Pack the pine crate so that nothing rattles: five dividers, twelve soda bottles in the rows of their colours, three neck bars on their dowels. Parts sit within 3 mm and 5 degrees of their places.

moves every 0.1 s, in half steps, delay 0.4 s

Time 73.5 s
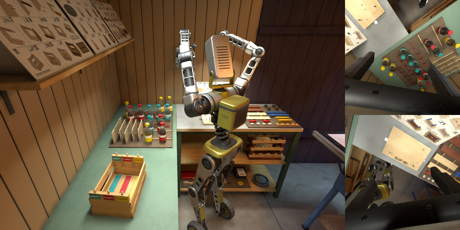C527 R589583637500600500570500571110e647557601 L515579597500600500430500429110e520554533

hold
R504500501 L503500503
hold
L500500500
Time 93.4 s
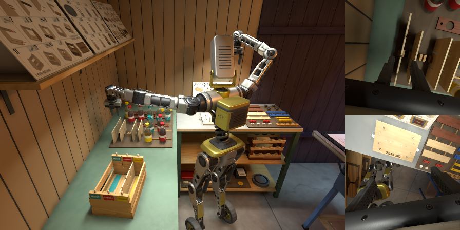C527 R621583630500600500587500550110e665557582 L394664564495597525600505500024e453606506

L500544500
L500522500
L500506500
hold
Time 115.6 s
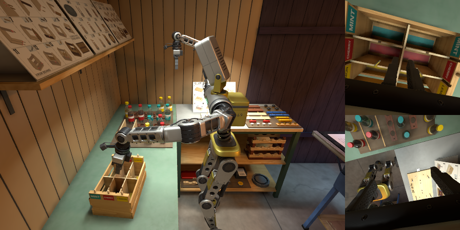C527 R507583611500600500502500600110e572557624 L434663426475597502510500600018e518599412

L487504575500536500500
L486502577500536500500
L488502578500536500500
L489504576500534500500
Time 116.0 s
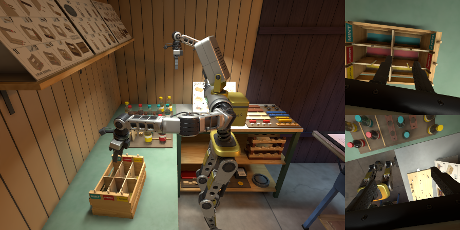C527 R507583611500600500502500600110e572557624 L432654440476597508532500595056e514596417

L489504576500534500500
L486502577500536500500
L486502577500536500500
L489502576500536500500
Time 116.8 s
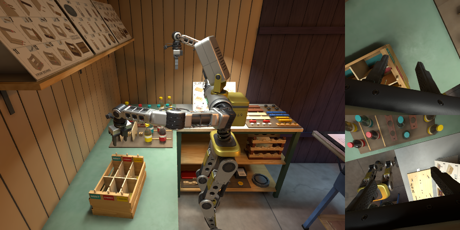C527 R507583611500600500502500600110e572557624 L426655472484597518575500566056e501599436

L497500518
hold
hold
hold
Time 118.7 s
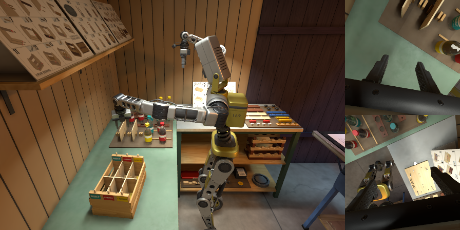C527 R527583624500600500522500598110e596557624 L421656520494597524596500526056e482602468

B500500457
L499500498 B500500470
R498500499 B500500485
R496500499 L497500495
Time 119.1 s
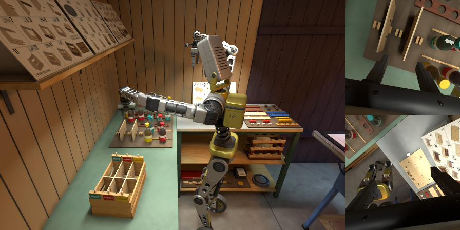C527 R550583633500600500541500591110e616557619 L424656553499597525600500506056e473602489

hold
hold
hold
L500504500500500500468
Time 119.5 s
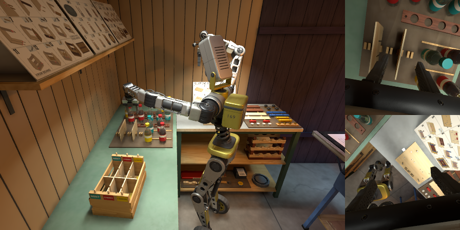C527 R559583635500600500548500588110e622557617 L427656565501597525600500498056e472602495

L500526500
L502554501
L501576502500498500500
L501588502
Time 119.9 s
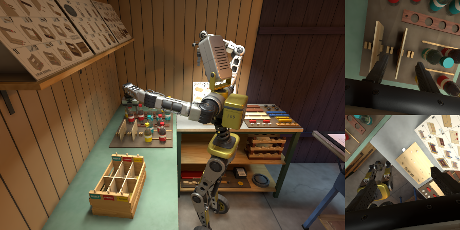C527 R558583635500600500548500588110e621557617 L426656564500597525600500499054e472602494

L502590501
L500584500
L500564500
L500544500
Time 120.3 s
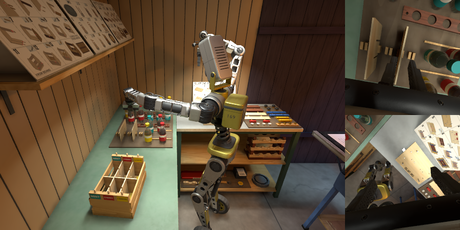C527 R558583635500600500548500588110e621557617 L427669564500597525600500499024e471609494

L498522499
hold
hold
L502498501499500502476
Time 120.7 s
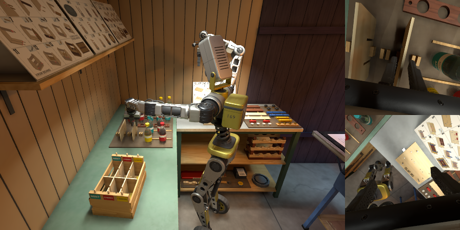C527 R558583635500600500548500588110e621557617 L427685564501597525600500499024e471617496

hold
hold
hold
L498496499
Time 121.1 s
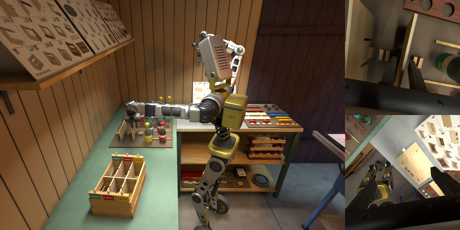C527 R558583635500600500548500588110e621557617 L427687564500597525600500500024e471618496

L498476499
L500452500
L501432498
L499420496500498500500
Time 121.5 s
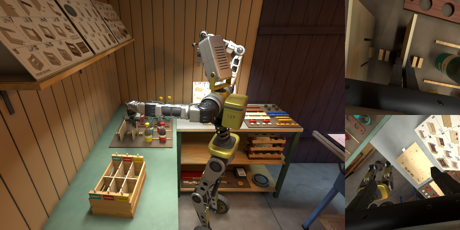C527 R558583635500600500548500588110e621557617 L427687564500597525600501500004e471617496

L497410489501494498500
L497402480501490498500
L493404465500480500500
L490414449500472500500e504444449
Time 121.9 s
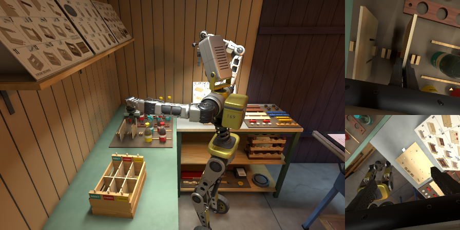C527 R558583635500600500548500588110e621557617 L427673564499597525600501500004e471610493

L486434438500468500500
L488452432500466500500
L487470430498464499500
L486480432499464498500
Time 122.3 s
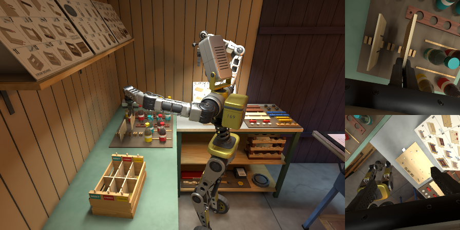C527 R558583635500600500548500588110e621557617 L425655558497597525599501512004e471599485

L488488434501464498500
L486494432500464500500
L487498430500464500500
L487500430500464500500
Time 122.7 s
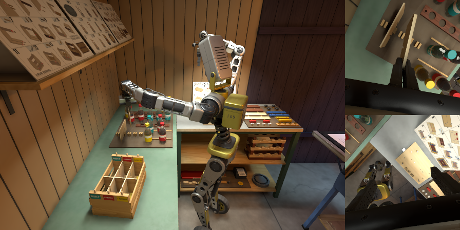C527 R558583635500600500548500588110e621557617 L423645543490597523593500538004e472593472

L488502432500464500500
L488500432498464499500
L488500434498466499500
L488502438500468500500
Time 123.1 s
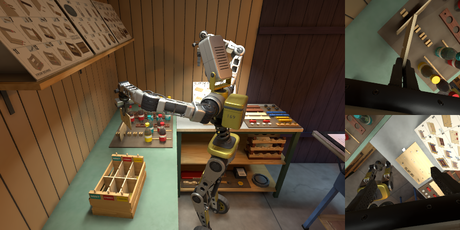C527 R558583635500600500548500588110e621557617 L420644527485597520578500562004e474593459

L491502450500474500500e512496472
L493500465500482500500
L496498484500492500500
hold
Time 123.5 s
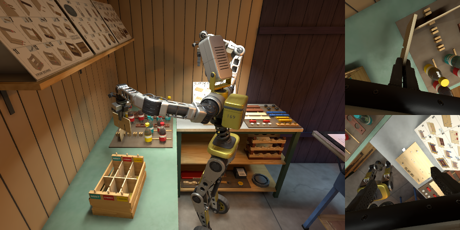C527 R558583635500600500548500588110e621557617 L417644512480597515559500581004e477593450

L500500500
hold
B500500501
B500500509
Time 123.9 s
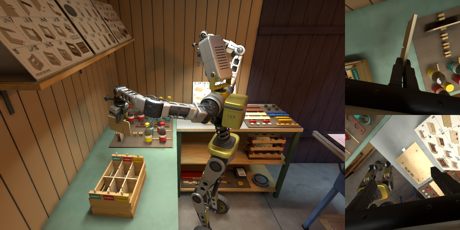C527 R558583635500600500548500588110e622557617 L416644506479597512549500587004e479593448

B500500523
L501500498500498500500 B500500539
R497500497 L499502496 B500500552
L499500496 B500500562
B500500567
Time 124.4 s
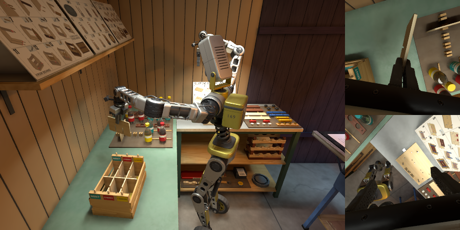C527 R554583635500600500545500589110e618557618 L417644501478597511546500589004e481593445

B500500567
L502500501 B500500563
B500500555
B500500544
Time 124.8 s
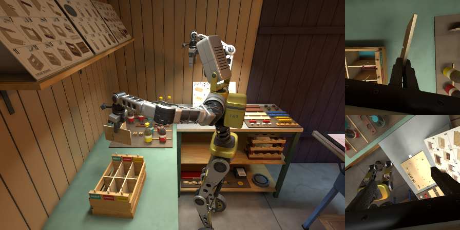C527 R534583627500600500528500596110e600557623 L423644470476597507529500596004e497593427

L499498502 B500500530
R501500502 B500500514
L499498504
R501500502 L499500504
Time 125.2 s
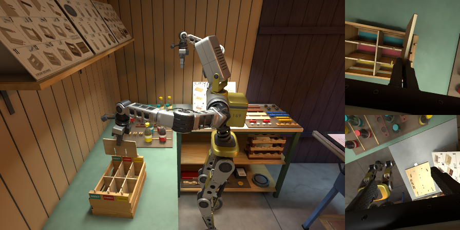C527 R516583617500600500511500599110e582557625 L434644444475597503512500599004e514593414

hold
hold
L499524502
L499548504
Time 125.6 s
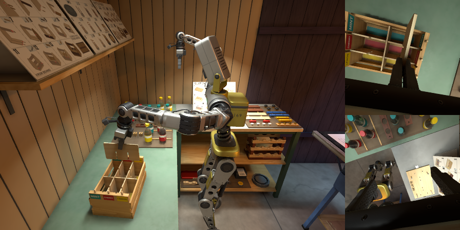C527 R514583616500600500509500600110e579557625 L436644441475597502509500600004e516593413

L498564501
L498568499
L500560500
L500548500
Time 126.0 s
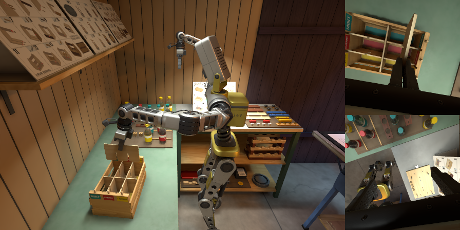C527 R514583616500600500509500600110e579557625 L435651441475597502509500600004e516594413

L500542500
L500544500
L502544501
L500542500500502500500
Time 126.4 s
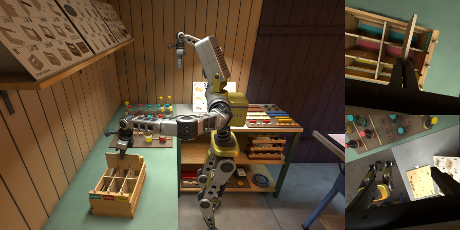C527 R514583616500600500509500600110e579557625 L435663441475597502509500600004e515599412

L500542500
L500544500500500500500e495508505
L500548500
L500548500
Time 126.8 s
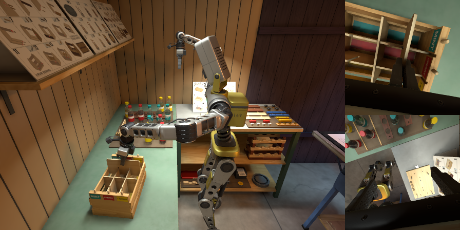C527 R514583616500600500509500600110e579557625 L435673441475597502510500600004e513603412

L502542499
L502530501
L502514501
hold
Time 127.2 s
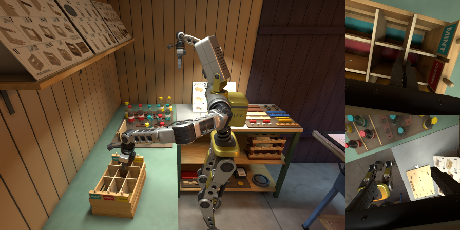C527 R514583616500600500509500600110e579557625 L435683441475597502510500600004e512606414

L502510499
hold
L502510499500500500514
hold
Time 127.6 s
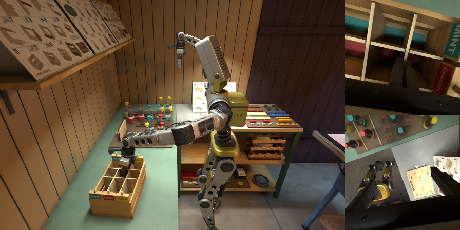C527 R514583616500600500509500600110e579557625 L435686442475597502510500599004e511607414

hold
hold
L500494500
L498470499
L498442499
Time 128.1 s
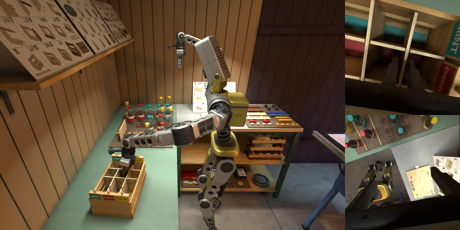C527 R514583616500600500509500600110e579557625 L436687441475597502510500599018e511608414

L502420501
L501408502
L499402502
L500408494501502498538e510462501
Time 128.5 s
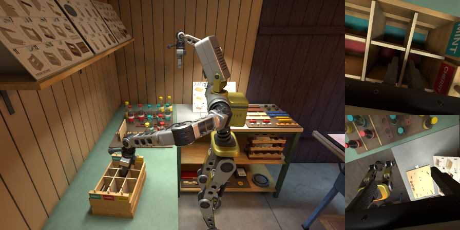C527 R514583616500600500509500600110e579557625 L435683441475597502510500599018e512605413

L501432473498514493500e506474502
L504462451495526488500
L504488437496532486500
L503502432494534486500
